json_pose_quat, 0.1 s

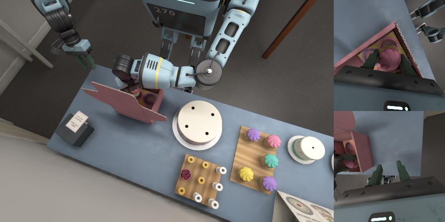R 428 -319 172, 25 24 -94, 12 -97 -22, 40. L 436 -106 91, -5 -5 -100, -70 72 0, 57. Base. Camera 732 191 819, -31 -13 -94, -33 94 -2
{"right": {"position": [0.428, -0.319, 0.172], "rotation": [0.116, -0.984, -0.044, -0.130], "gripper": 0.040}, "left": {"position": [0.436, -0.106, 0.091], "rotation": [0.035, 0.375, -0.926, 0.014], "gripper": 0.057}, "base": [0.000, 0.000, 0.000]}

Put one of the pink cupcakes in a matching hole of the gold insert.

{"right": {"position": [0.428, -0.318, 0.172]}, "left": {"position": [0.435, -0.110, 0.065], "rotation": [0.036, 0.376, -0.926, 0.014]}}
